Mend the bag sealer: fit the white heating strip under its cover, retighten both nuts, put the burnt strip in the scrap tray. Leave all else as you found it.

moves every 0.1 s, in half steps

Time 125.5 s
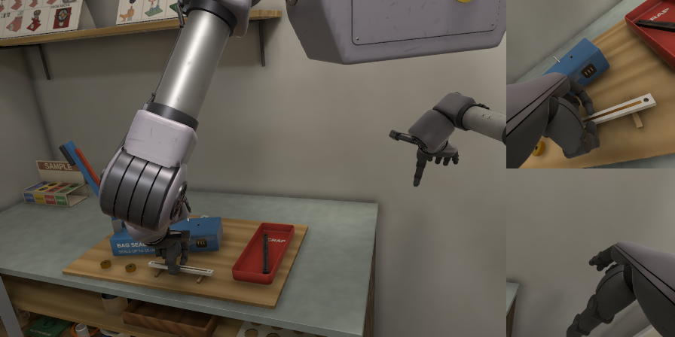C520 R608602491501594534568474569096t515488623i526605624m505606625r484606622l460602603e624552381 L440637450500600500491500400002t515467608i522443610m505457567r489459559l473462555e461546361

L500482500m500500497r500499497l500499498
L500484500
L500490500
L500496500m500499498r500499499l500499498
hold
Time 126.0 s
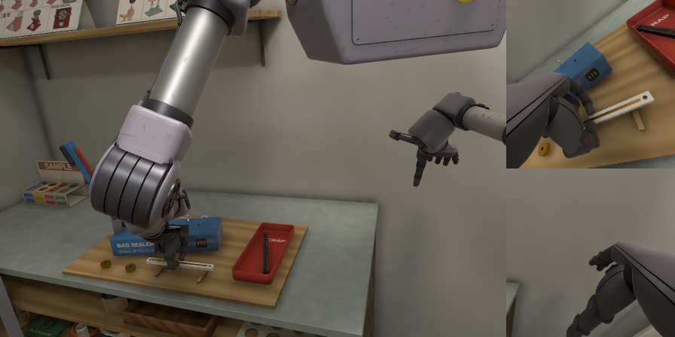C520 R608602491501594534568474569096t515488623i526605624m505606625r484606622l460602603e624552381 L440634450500600500491500400002t515466608i522443610m505456564r488458556l473461552e459544360

hold
L500492500
L500480503
L495462511500498500500
L491448521500496500500
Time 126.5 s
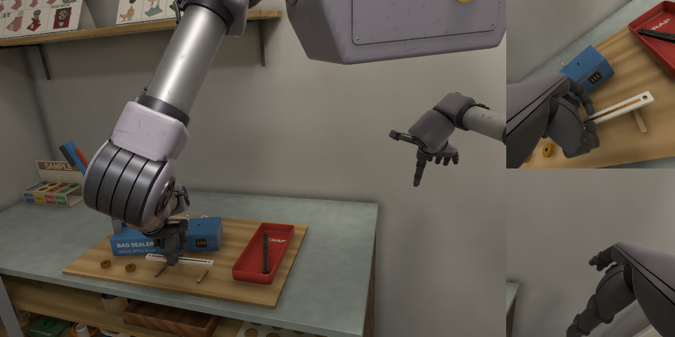C520 R608602490501594534568474569096t515488623i526605624m505606625r484606622l460602603e624552381 L440630451500600500492500400002t515466608i522443610m505456563r488457556l472461551e457543359

L484436543497492500500
L478438565493488500500
L473450586491486501500
L469466594491484501500
L467484595491482501500
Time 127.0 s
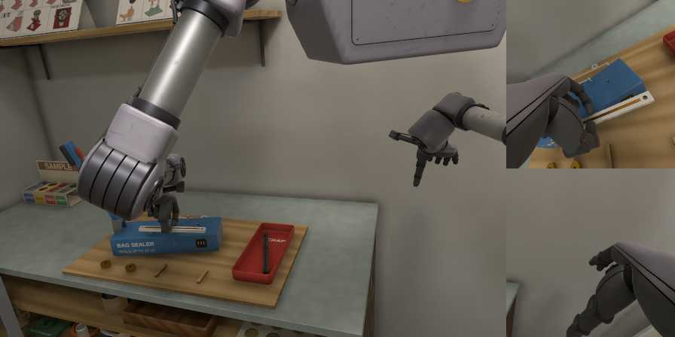C520 R608602490502594534568474569096t515488623i526605624m505606625r484606622l460602603e623552381 L434617467500600494502494400002t515466609i522443610m505456563r488457556l472461551e452546370

L467496595491482501500
L472510581492484503500
L480518564492488503500
L488524538
L494520519
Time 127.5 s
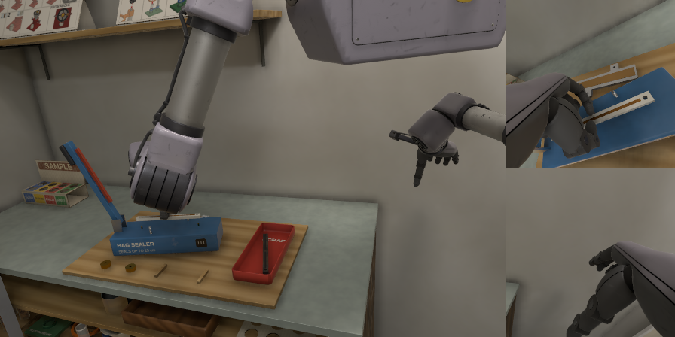C520 R608602491502594534568474569096t515488623i526605624m505606625r484606622l460602603e623552381 L428619486500599487514488402002t515466609i522443610m505456563r488457556l472461551e459556393

L498514504
hold
L501500502501498502500t502492496m500499500l500499500
L500498500
hold
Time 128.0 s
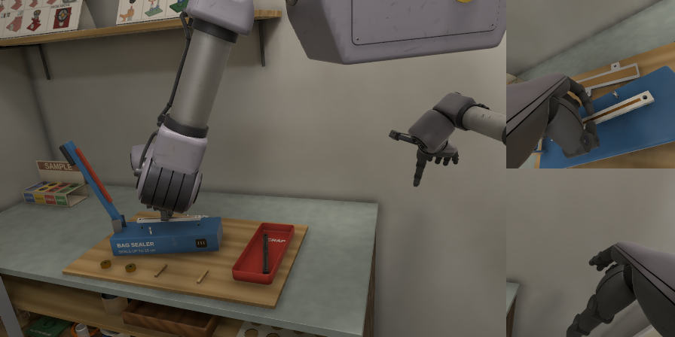C520 R608602490502594534568474569096t515488623i526605624m505606625r484606622l460602603e623552381 L428621486499599488515488402002t515466608i522443610m505455563r488457556l472460551e460557394

L499500498
L499508498
L499516498
L500520500
L500520500
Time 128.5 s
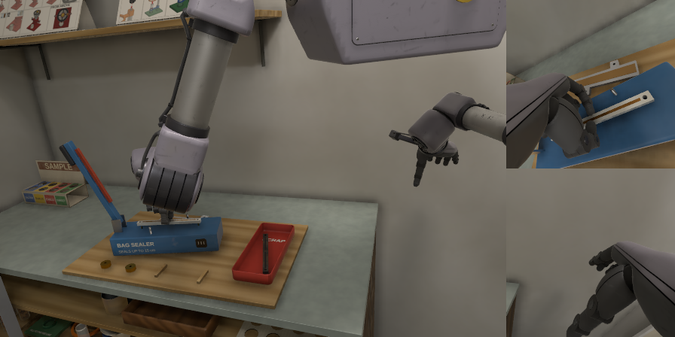C520 R608602491502594534568474569096t515488623i526605624m505606625r484606622l460602603e623552381 L428624486499599488515488402002t515466608i522443610m505455563r488457556l472460551e461557394

L500516500
L500514500
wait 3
Lt502496498i500504498
L500500500t500500501i500501500
Lt500501500i500499500
L500498500
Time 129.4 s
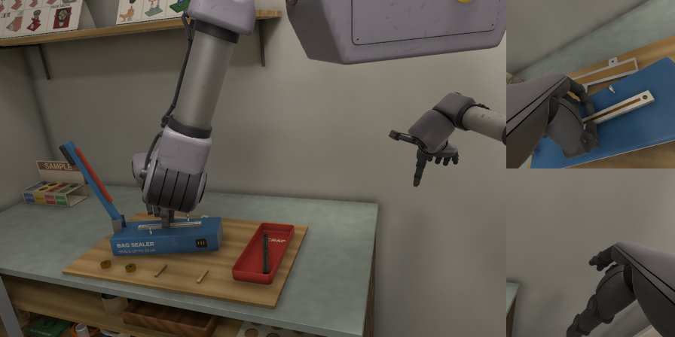C520 R608602491501594534568474569096t515488623i526605624m505606625r484606622l460602603e623552381 L428626486499599488515488402003t515467608i522443610m505455563r488457556l472460551e462558395

L502490499t500502500i500498500
L500478500t500502500i500497500m500500501r500500501l500500501
L500468503503502500500t500505500i500494500m500501505r500501505l500501504
L499462508506504501500t500508501i501491500m500502507r500503506l500501504
L501466526512512503500t501510500i501489500m500502508r500502507l500501505
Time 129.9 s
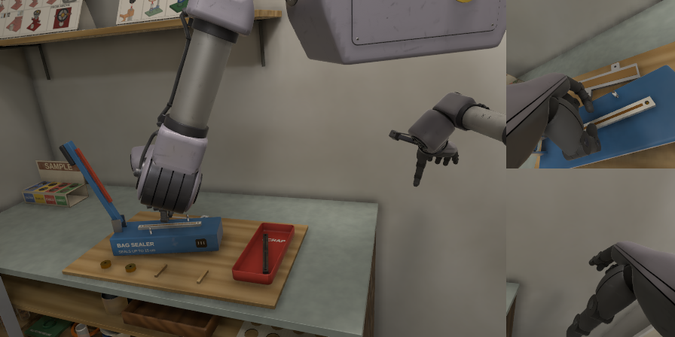C520 R608602490501594534568474569096t515488623i526605624m505606625r484606622l460602603e624552381 L428620487498599490514490401011t515472608i522436610m505456567r488459560l472461554e460557393

L503474545522520506500t501511500i501489500m500500506r500501505l500501504
L506484567531528512500t500511502i501489501l500501503
L505494575536532516500i501492502m500500502r500500502l500501502
L505502575536530516500m500500501
L502508560531524515500t500501500i500499501m500500501
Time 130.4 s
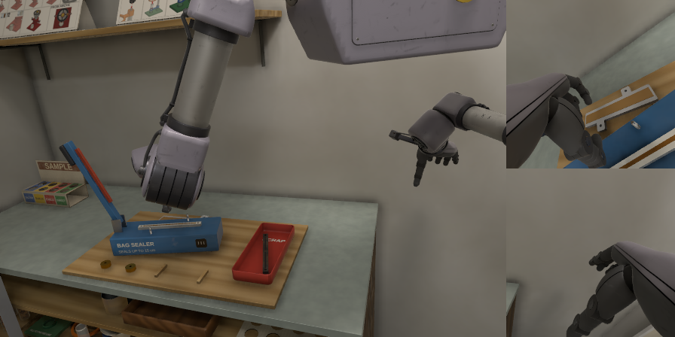C520 R608602491502594534568474569096t515488623i526605624m505606625r484606622l460602603e623552381 L428617503489598516491515402032t515486611i524421611m505457574r489460566l473462559e461558399

L502512540520516510500
L502512523510510507500
L500508510505504504500
hold
L500500500
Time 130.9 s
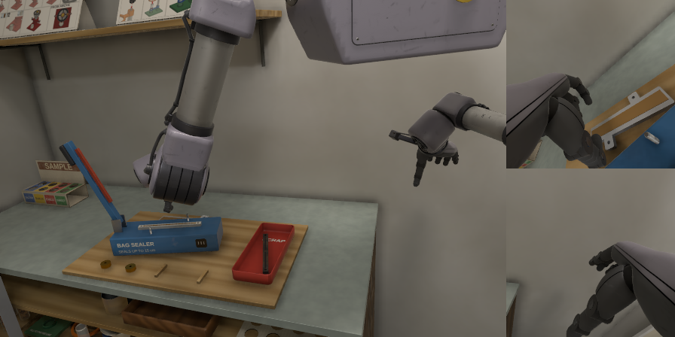C520 R608602490501594534568474569096t515488623i526605624m505606625r484606622l460602603e623552381 L429619510485595527481524405032t515486610i524421612m505456574r489460566l473462559e462558403

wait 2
L501508504496500498500
L503516510492500496500
L509524526480500490500
L513532535470500482500
L515534541466500480500
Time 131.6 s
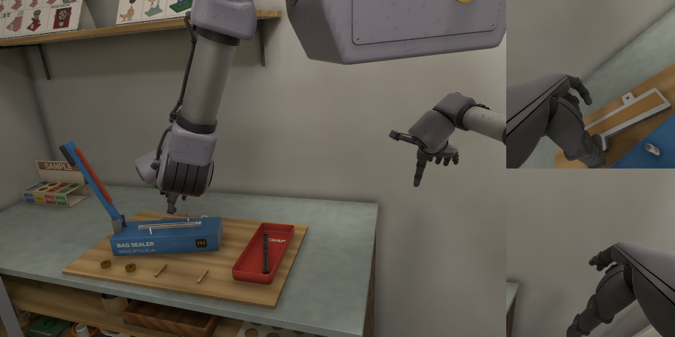C520 R608602490502594534568474569096t515488623i526605624m505606625r484606622l460602603e623552381 L430624514492599515483513402032t515486610i524421612m505456574r489460566l473462559e463558414

L515538534468500483500
L512546521477500489500
L507550507
L502550499
L499544498
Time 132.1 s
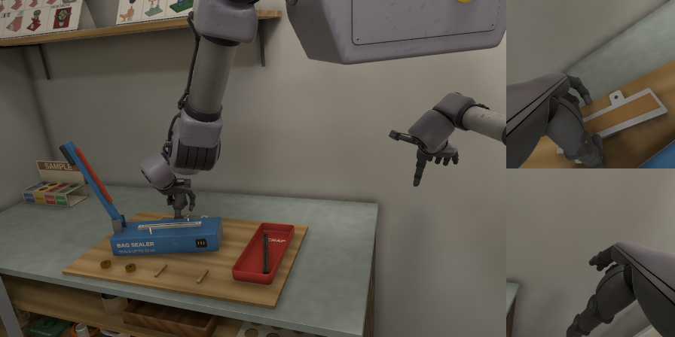C520 R608602490502594534568474569096t515488623i526605624m505606625r484606622l460602603e623552381 L433635518500600499483499401032t515486610i524421612m505456574r489460566l473462559e465553432

L498534501
L500526500
hold
L500504500
hold
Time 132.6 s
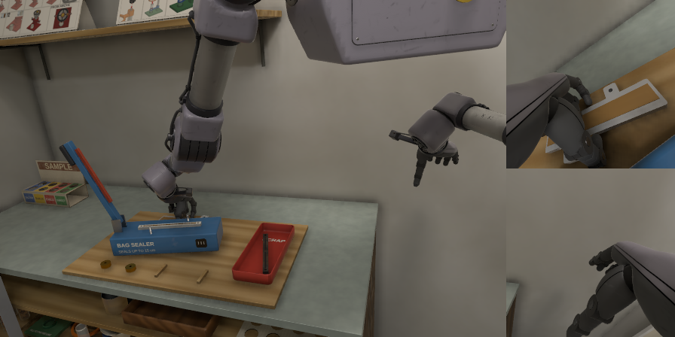C520 R608602490501594534568474569096t515488623i526605624m505606625r484606622l460602603e623552381 L433641518500600500483500401032t515486610i524421612m505456574r489460566l473462559e465551437

hold
L499502498t500498498i500501498
L497506500t500495498i499505498
L497506500
L498504501503500500500t500496500i499504500
Lt500499500i499505500
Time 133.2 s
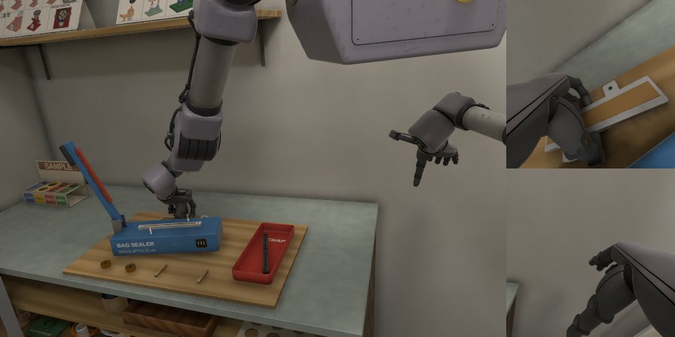C520 R608602491501594534568474569096t515488623i526605624m505606625r484606622l460602603e623552381 L432642518500600500483500401026t515482609i523426610m505456574r489460566l473462559e465551438

Lt500499500i500501500
Lt501495499i500504498m500500499r500500499
Lt501491498i500507497m500500497r500500497l500500497
L500498500t501489498i499509497
L500494500m500500497r500500497
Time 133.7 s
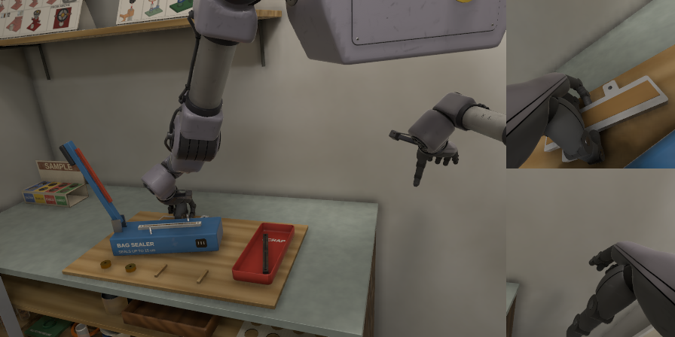C520 R608602491501594534568474569096t515488623i526605624m505606625r484606622l460602603e623552381 L432642518500600501483501401024t515480608i523427609m505456572r489460563l473462557e465551438

L500488500i499510497m500500497r500500497l500500498
L500484500m500500497l500500498
L498478501m500500497r500500497l500500498
L498472501
L500470500m500500497r500499497l500499498
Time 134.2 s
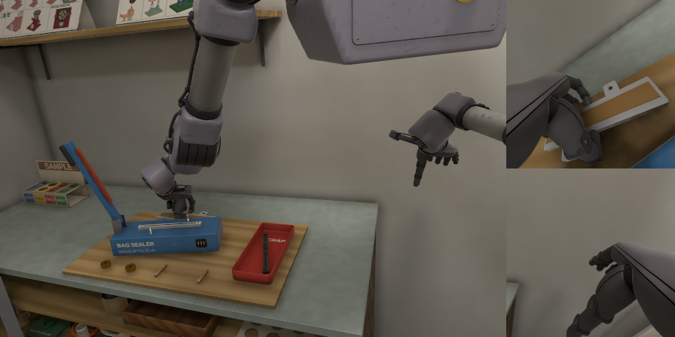C520 R608602491501594534568474569096t515488623i526605624m505606625r484606622l460602603e624552381 L432637518500600501483501401023t515480609i523427610m505456567r489460559l473462554e465553433

L502474499
L500484500m500500497r500499498l500499498
hold
hold
Lm500499499r500498499l500499499
L500498500
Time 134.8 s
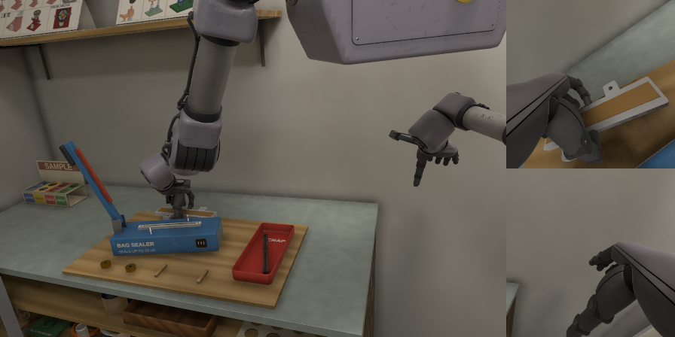C520 R608602490502594534568474569096t515488623i526605624m505606625r484606622l460602603e624552381 L432634518500600501483501401023t515480609i523427610m505456564r488458556l472461551e465554431

L500488500
L500474497500498500500
L497454490499496498500
L495436476499494498500
L489424451500486500500
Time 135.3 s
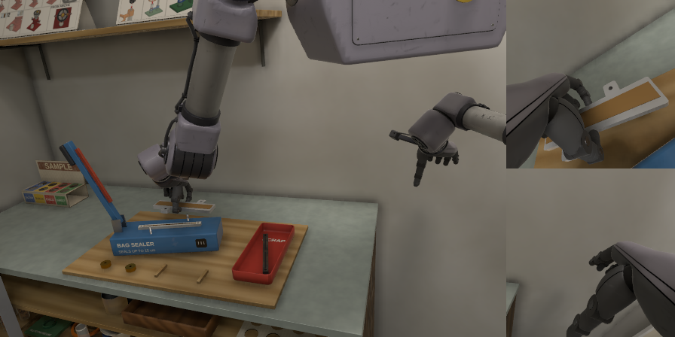C520 R608602491501594534568474569096t515488623i526605624m505606625r484606622l460602603e624552381 L432625516500600500486500401024t515480609i523427610m505455563r488457556l472460551e464556423

L489428424500480500500
L486446402499476498500
L484468393499474498500
L485494404499474498500
L489512419499478498500
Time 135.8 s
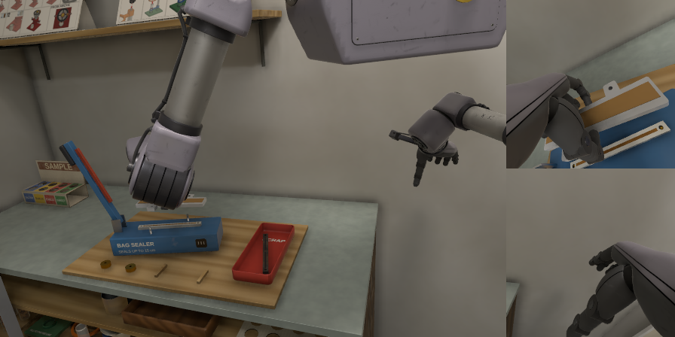C520 R608602490501594534568474569096t515488623i526605624m505606625r484606622l460602603e624552381 L429614493500600500506500400024t515480609i523427610m505455563r488457556l472460551e456555393

L494522450499486498500
L497524475500494500500
L499516491
hold
hold
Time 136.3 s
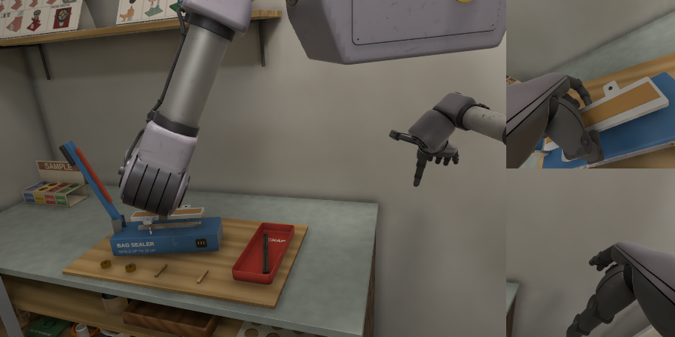C520 R608602490501594534568474569096t515488623i526605624m505606625r484606622l460602603e624552381 L428618486500600500513500401024t515480609i523427610m505455563r488457556l472460551e456554387

hold
L501508502
L501516502
L501520502
L501518502
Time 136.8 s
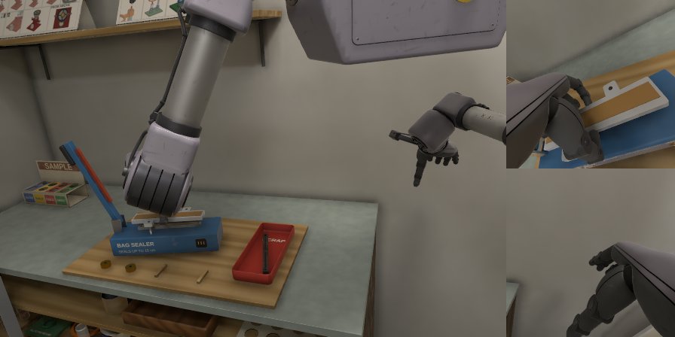C520 R608602490502594534568474569096t515488623i526605624m505606625r484606622l460602603e623552381 L428621486500600500513500401024t515480609i523427610m505455563r488457556l472460551e458555388

L500518500
L500518500
L500518500
L500516500
L500514500
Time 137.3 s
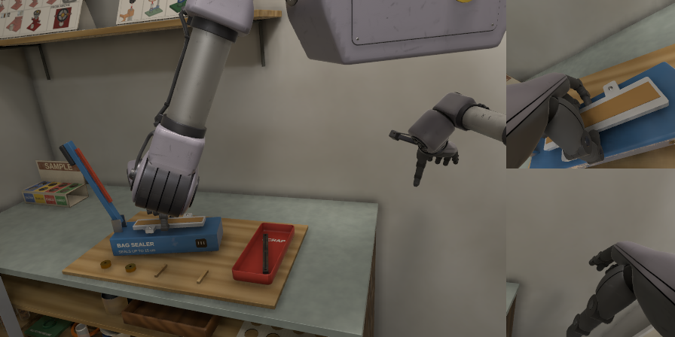C520 R608602491502594534568474569096t515488623i526605624m505606625r484606622l460602603e623552381 L428625486500600500513500401024t515480609i523427610m505455563r488457556l472460551e460556389

L500512500
L500508500
Lt502490497
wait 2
Lt501495499i499505499
L500498500t500500501i500501500
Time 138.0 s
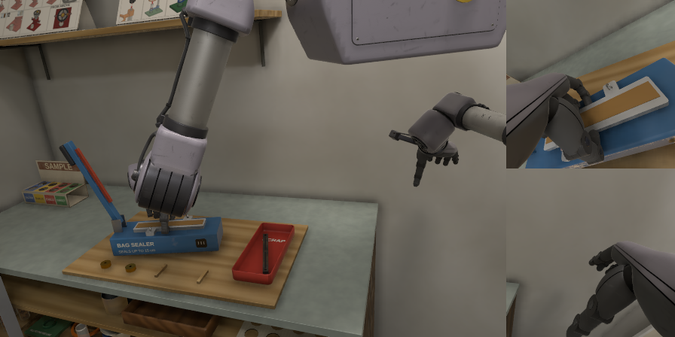C520 R608602491501594534568474569096t515488623i526605624m505606625r484606622l460602603e623552381 L428627486500600500513500401024t515481608i523427610m505455563r488457556l472460551e460557390

Lt500501500i500499500
L500496500
L500490500t500501500i500499500
L498480501t500501500
L496468498t500504502i500496501
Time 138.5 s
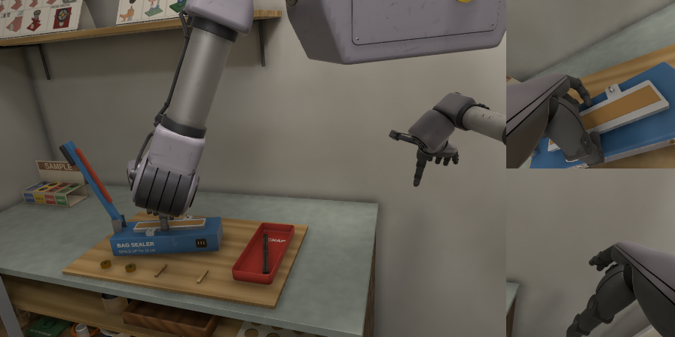C520 R608602491501594534568474569096t515488623i526605624m505606625r484606622l460602603e624552381 L428624486500600500513500401028t514483609i523425610m505455563r488457556l472460551e460556389

L492462496t500503501m500501504r500502504l500501503
L488468494t501502501m500500506r500501505l500501504
L488478494t501501500m500500506r500501505l500501504
L492488496m500500506r500501505l500501505
Lm500501505r500501505
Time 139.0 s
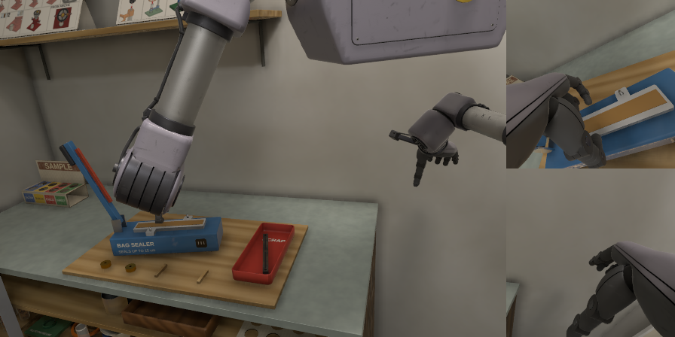C520 R608602490501594534568474569096t515488623i526605624m505606625r484606622l460602603e624552381 L425618485500600500513500401032t515486610i524421611m505456571r489459563l473462557e455553386

Lr500501504l500501503
Lm500500502
hold
Lt500502503i500497505m500500505
Lt500508510i501488512m500496522
Lt500518513i502479513m500473543
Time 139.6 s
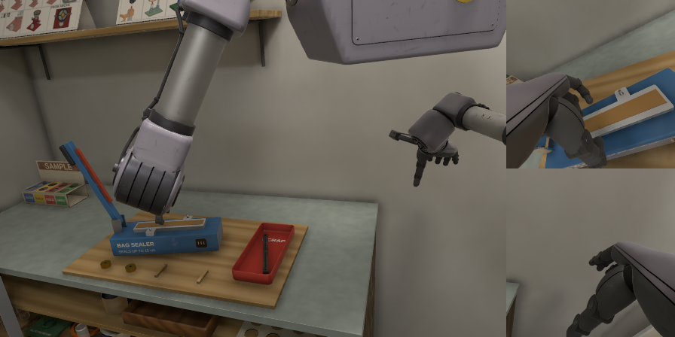C520 R608602490501594534568474569096t515488623i526605624m505606625r484606622l460602603e623552381 L426618485500600500513500401043t515491617i524412621m505455590r489460566l473462559e455553386

Lt500521509i502482507m500448543l500500501
Lt500517503i501487501m500445526
Lm500466506
Lm500484499
Lm500494499
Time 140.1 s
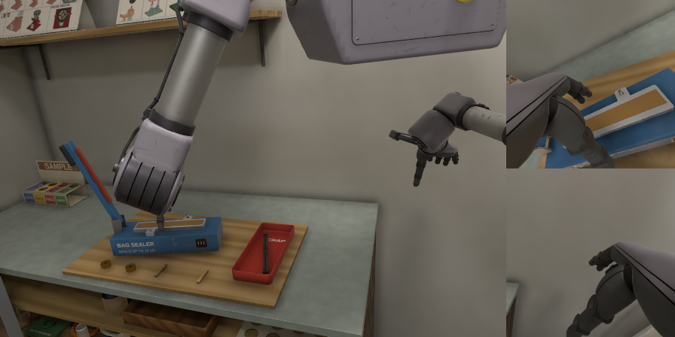C520 R608602490501594534568474569096t515488623i526605624m505606625r484606622l460602603e623552381 L426618485500600500513500401096t515512623i526394624m505395625r489460566l473462560e455553386

Lt500501500m500497500
hold
Lt500499500i500504501m500501500
L498496497501494502500t500496501i499508501m500505500
L493490493501488502500t500493501i499511501m500508500
L483488480504474505500t500490501i499511500m500510500
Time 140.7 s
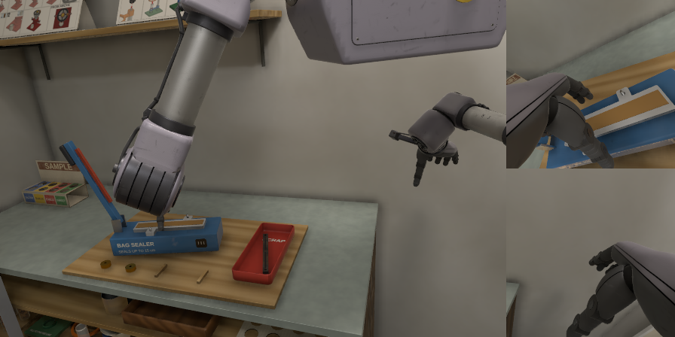C520 R608602491501594534568474569096t515488623i526605624m505606625r484606622l460602603e623552381 L425617484500600500517500401093t515509624i525403625m505399625r489460566l473462560e455553385

L469486468507458510500t500489501i499510500m500511500
L457492450512436513500t500491500i499510500m500511500
L447496440519420516500t500495499i499510500m500511500
L441502432524410517500t500497498i499510500m500511500
L440506430529406516500t500495500i499511500m500511500
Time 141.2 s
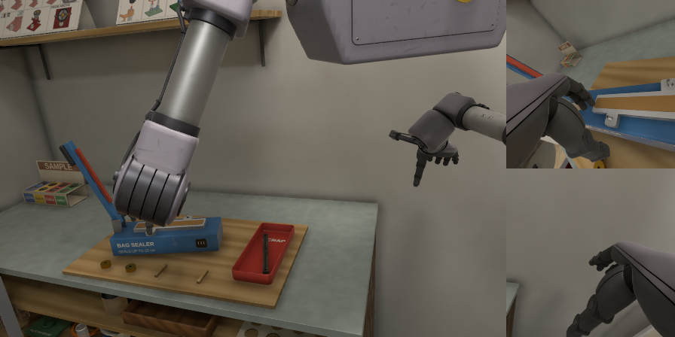C520 R608602490501594534568474569096t515488623i526605624m505606625r484606622l460602603e624552381 L413615472487599509566515427063t515496624i524419625m505416625r489460566l473462560e460552374

L439514433532408514500t500492500i500505500m500511500
L438522434534410513500t500490500i500505500m500505500
L445532441531422509500t500489500i500504500m500505500
L456536453527438507500t500489500
L471536469521458505500t500497500i500503500m500504500l500500499
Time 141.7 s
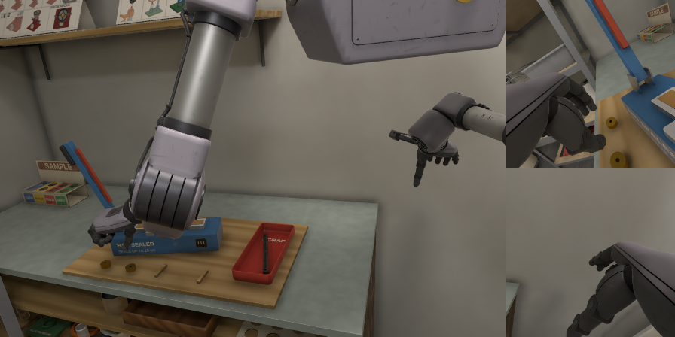C520 R608602490501594534568474569096t515488623i526605624m505606625r484606622l460602603e623552381 L398621457468593519594533493039t515482625i523428625m505428625r489460566l473462560e465555375

L484532482511478502500i500501500m500501500
L495522494503490500500t500499500i500499500
L499510498500496500500t500496500i500501500m500501500
L500502500t501490498i500504499m500504499r500500498l500500499
Lt500499500i500499500m500500501r500500501l500500501
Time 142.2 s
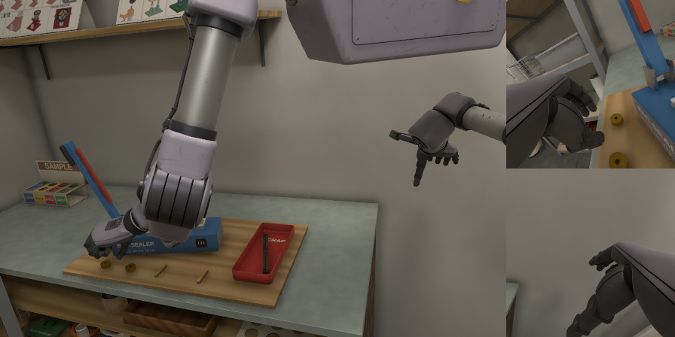C520 R608602491502594534568474569096t515488623i526605624m505606625r484606622l460602603e623552381 L396625455465592520594534505031t515477624i522431625m505430625r489460565l473462559e466556378

Lt500501500i500498500m500498500r500500501l500500501
hold
L498500501m500499500
L495504506496500495500
L486510515493500487500
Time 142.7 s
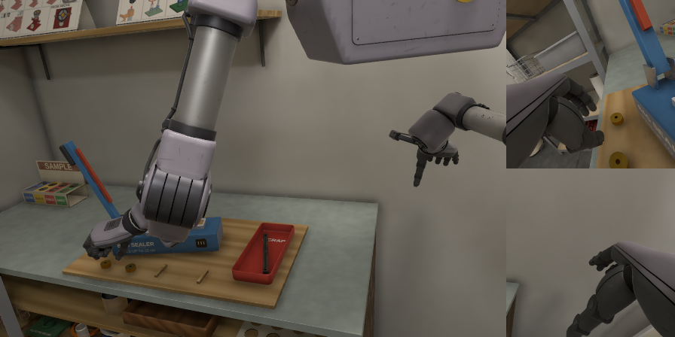C520 R608602490502594534568474569096t515488623i526605624m505606625r484606622l460602603e623552381 L396626455468593519595532505034t515478624i523429625m505429625r489460566l473462560e466556379

L474514529485500476500
L465518537479500464500
L463518544475500459500
L468520541478500462500
L481524528484500474500
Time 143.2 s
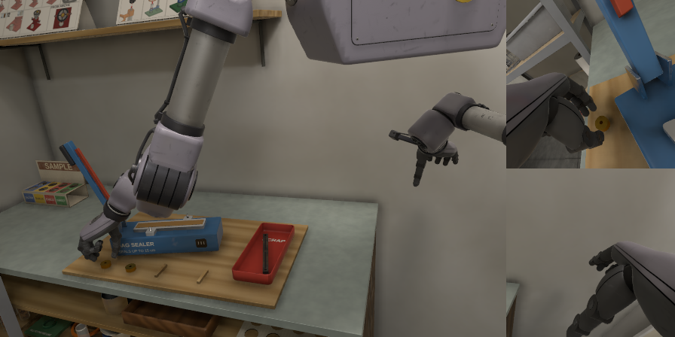C520 R608602491501594534568474569096t515488623i526605624m505606625r484606622l460602603e624552381 L389631464497600502600503502034t515478624i523429625m505429625r489460566l473462560e458556396

L492528513492500486500
L498528501
L500524497
hold
L503504500
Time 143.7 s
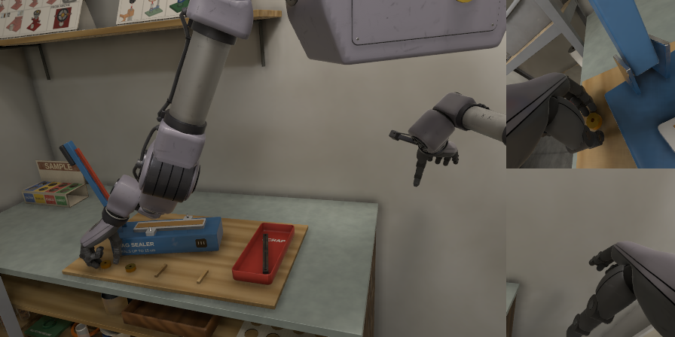C520 R608602490502594534568474569096t515488623i526605624m505606625r484606622l460602603e623552381 L388637465500600500600500502034t515478624i523429625m505429625r489460566l473462560e458556403

hold
hold
L497502500t500498500i500501500m500502500
L497504500498500501500t500496500i500504500m500505500
L497504500t500496500m500505500
L498502501t500496500i500504500m500505500
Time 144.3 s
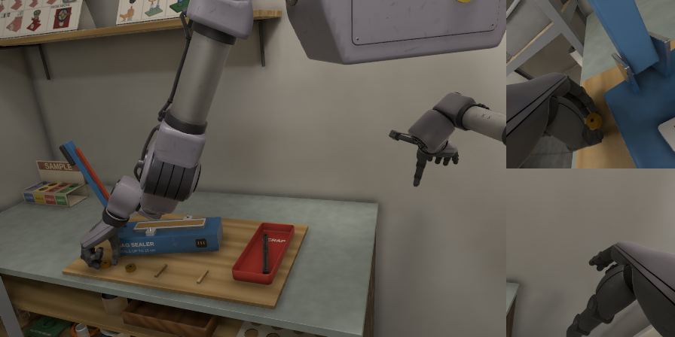C520 R608602491502594534568474569096t515488623i526605624m505606625r484606622l460602603e623552381 L388637464500600500600500502026t515474624i522432625m505433625r489460566l473462560e458556404

Lt500497500i500504500m500505500
Lt500497500i500504500m500505500
Lt500501500i500504500m500501500
Li500505500
L500498500t500494499i500502500m500504499
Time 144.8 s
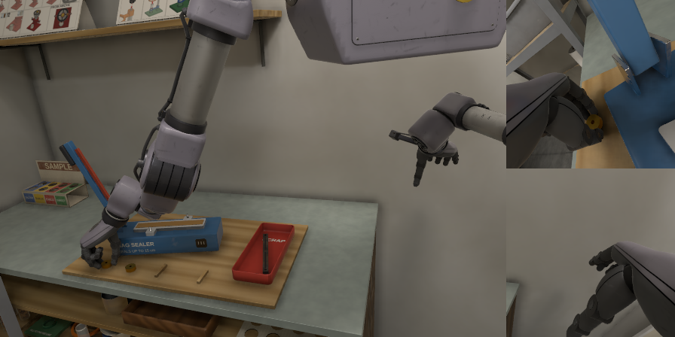C520 R608602490501594534568474569096t515488623i526605624m505606625r484606622l460602603e623552381 L388637465500600500600500502023t515474624i522437626m505436626r489460566l473462560e458556405

L500494500t501482495i500506498m500509496r500500497l500500498
L500490500t502480494m500509496
L500488500t502479494i499509497m500510496r500500497l500500497
L500486500t502479493i499510496m500511495r500500497
L500482500t502479493m500512495r500500497l500500498
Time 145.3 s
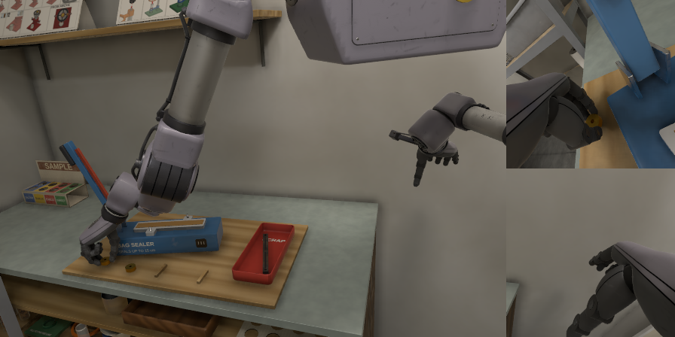C520 R608602490501594534568474569096t515488623i526605624m505606625r484606622l460602603e623552381 L388634465500600500600500502018t515471624i522437625m505437625r489460562l473462556e458556403

L500480500t502478493r500500497l500500498
L499480498i499510497r500500497l500500498
L500488500
Lr500499497l500499498
hold
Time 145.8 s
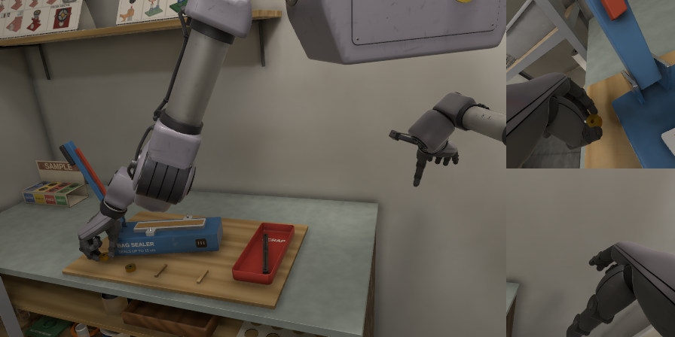C520 R608602491502594534568474569096t515488623i526605624m505606625r484606622l460602603e624552381 L388631465500600500600500502018t515471624i522437625m505437625r488459557l473462553e456556401

L500500500t502477492i499511497l500499498
L500498500i499511496m500513494r500499499l500499498
L500490500t502476491i499512496r500498499
L500480500t503475491l500499499
L504462502500496500500
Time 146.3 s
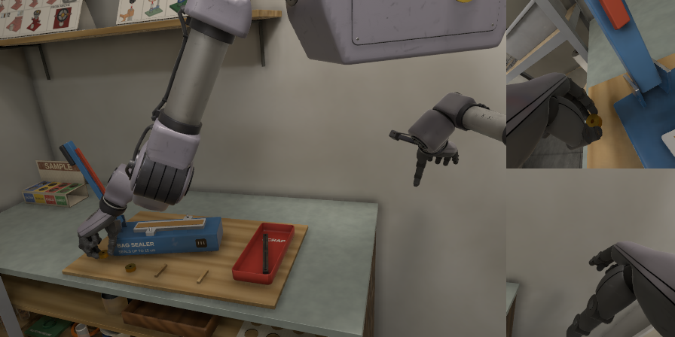C520 R608602490501594534568474569096t515488623i526605624m505606625r484606622l460602603e623552381 L388629465500600500600500502018t515471624i522437625m505438625r488457556l472460551e456555399

L512446506500488500500
L528430515500474500500t503474490i499512496m500514494
L542426521500460500500t503471488i499514495m500515493
L562434532500444500500
L576446537499432498500
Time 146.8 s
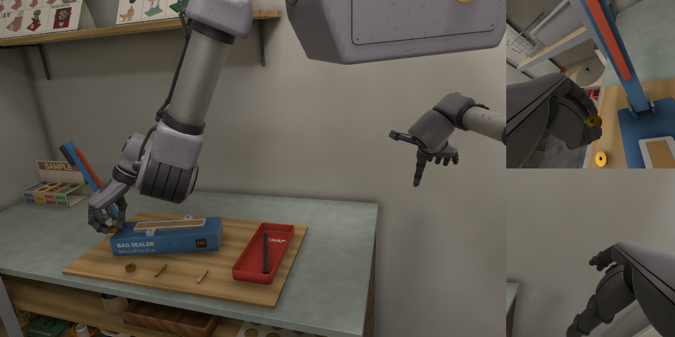C520 R608602490502594534568474569096t515488623i526605624m505606625r484606622l460602603e623552381 L398612469499600500594501534018t515470624i522437625m505437625r488457556l472460551e458556402

L581464540499428498500
L578478540499428498500
L568494533499438498500
L553504526499452498500
L534510517500468500500
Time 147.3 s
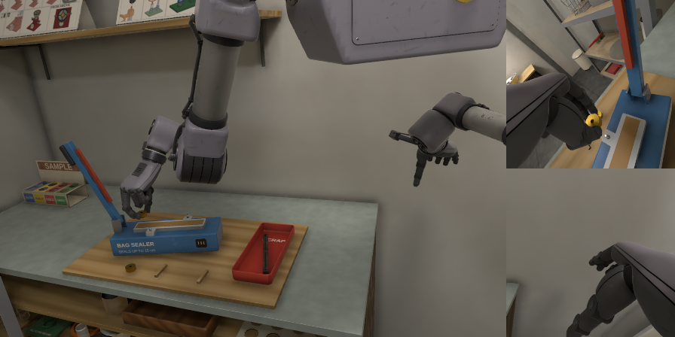C520 R608602490502594534568474569096t515488623i526605624m505606625r484606622l460602603e623552381 L415609477500600500564500577018t515470624i522437625m505437625r488457556l472460551e469558423

L520510510500482500500
L508508504499492498500
hold
L500500500
hold
L500502500
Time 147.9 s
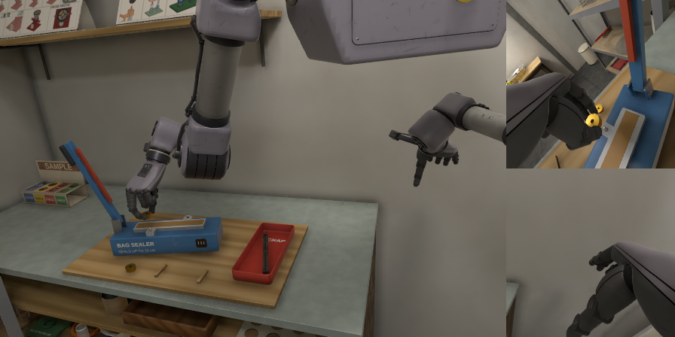C520 R608602490501594534568474569096t515488623i526605624m505606625r484606622l460602603e623552381 L417610478501600500559500580018t515470624i522437625m505437625r488457556l472460551e470557427

L500508500
L500518500
L500526500500500503500
L500530500
L500526500
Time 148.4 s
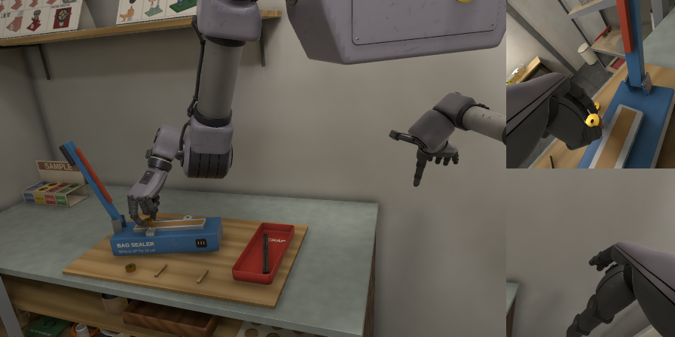C520 R608602491502594534568474569096t515488623i526605624m505606625r484606622l460602603e623552381 L417616478499600500560501580018t515470624i522437625m505437625r488457556l472460551e471557428

L500520500
L500516500
L501514502
L500508500
hold
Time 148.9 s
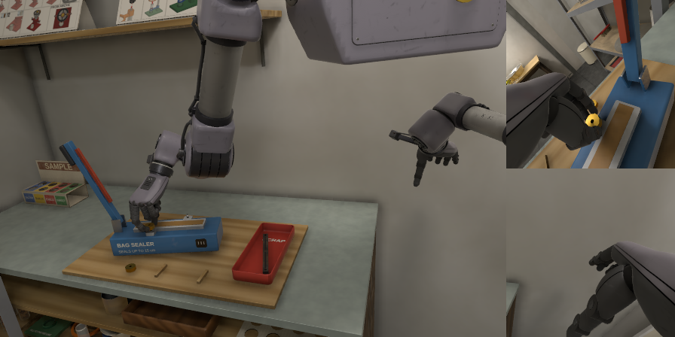C520 R608602491502594534568474569096t515488623i526605624m505606625r484606622l460602603e623552381 L417619478499600500559501580018t515470624i522437625m505438625r488457556l472460551e472557428

hold
L500500500502512499500t504475491i499512496m500514494
L500500500502526499500t503478493i499511497m500512495
L501500502500548500500t503480493i499510496m500511495
L501500502500566500500t502481494i499509497m500510496
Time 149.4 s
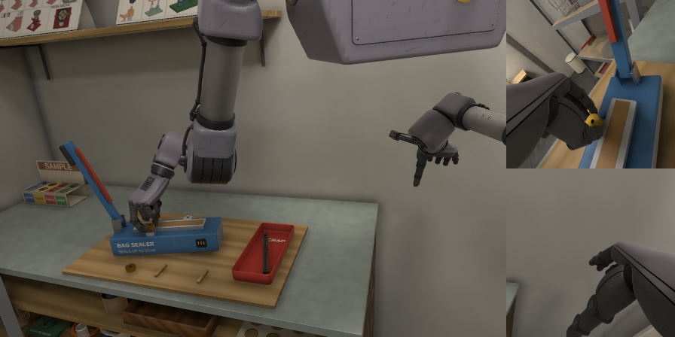C520 R608602490501594534568474569096t515488623i526605624m505606625r484606622l460602603e623552381 L417619478500600500576500565018t516471624i522437625m505438625r488457556l472460551e473559424

L501502502500588500500t502482494
L500502500502604499500t501483495
L502500499502610499500t501483495i499509497
L502500499502612499500t501484495m500509496
L502500499500614500500i499508497
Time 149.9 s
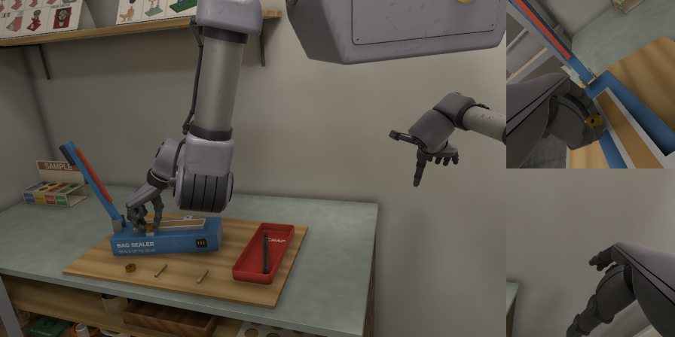C520 R608602490501594534568474569096t515488623i526605624m505606625r484606622l460602603e624552381 L417619478500600499597500478019t516471624i522437625m505438625r488457556l472460551e473562400

L502500499502614499500i499508498
L502500499502612499500m500509497
L500500497502612499500t500484496
L500500497502612499500
L500502497500606497500
